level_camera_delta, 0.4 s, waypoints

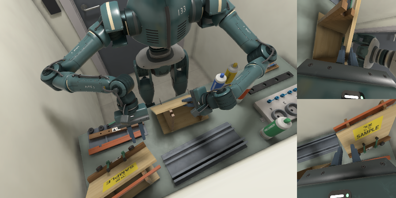R -93 575 181, 14 82 -55, -95 -4 -30, 26. L 108 660 366, -53 75 39, -26 -58 77, 10. Base. Camera 842, -8 86 51, 100 10 0

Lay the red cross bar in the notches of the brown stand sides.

R500500500500500500501 L501500499500499500511 B500500500
